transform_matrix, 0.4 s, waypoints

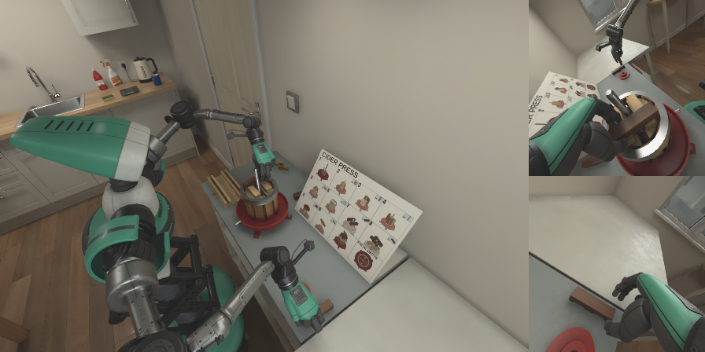R 455 -435 63, 8 1 -100, 19 -98 1, 44, tips 15 17 124, 23 76 125, 6 76 125, -10 40 66, -21 39 59. L 502 63 194, -12 -3 -99, -13 99 -1, 22, tips 15 -27 124, 24 -65 125, 6 -63 125, -10 -43 56, -22 -42 51. Base. Camera 318 -680 831, 20 74 -64, 93 -35 -11
right matrix: 0.978 0.192 0.081 0.455 0.192 -0.981 0.009 -0.435 0.081 0.007 -0.997 0.063; gripper: 0.044; thumb: 0.015 0.017 0.124; index: 0.023 0.076 0.125; middle: 0.006 0.076 0.125; ring: -0.010 0.040 0.066; little: -0.021 0.039 0.059
left matrix: -0.983 -0.135 -0.122 0.502 -0.132 0.991 -0.031 0.063 0.125 -0.014 -0.992 0.194; gripper: 0.022; thumb: 0.015 -0.027 0.124; index: 0.024 -0.065 0.125; middle: 0.006 -0.063 0.125; ring: -0.010 -0.043 0.056; little: -0.022 -0.042 0.051
base: 0.000 0.000 0.000

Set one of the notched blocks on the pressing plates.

right matrix: 0.978 0.192 0.080 0.455 0.192 -0.981 0.009 -0.435 0.080 0.007 -0.997 0.063; ring: -0.010 0.040 0.067
left matrix: -0.983 -0.139 -0.117 0.505 -0.137 0.990 -0.023 0.069 0.119 -0.007 -0.993 0.214; gripper: 0.033; thumb: 0.015 -0.023 0.124; index: 0.023 -0.069 0.125; middle: 0.006 -0.072 0.125; ring: -0.010 -0.043 0.059; little: -0.022 -0.041 0.055
